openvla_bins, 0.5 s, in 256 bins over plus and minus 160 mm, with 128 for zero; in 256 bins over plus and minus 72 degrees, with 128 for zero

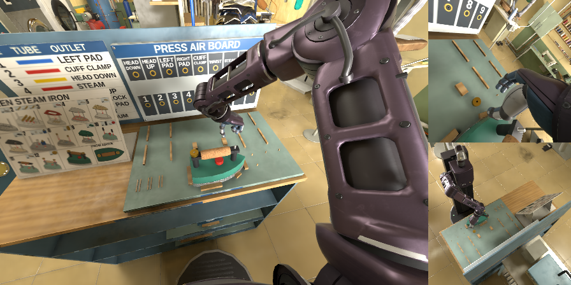R 60 -37 542, 0 68 73, 88 -34 32, 40, tips 12 13 104, 20 65 105, 5 66 105, -8 34 56, -18 33 50. Base. Head -6 47. Camera 520, 0 -68 -73

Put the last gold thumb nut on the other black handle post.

135 166 179 128 128 129 130 128 128 128 128 128 128 128 128 128 128 128 128 128 128 128 128 128 128 128 128
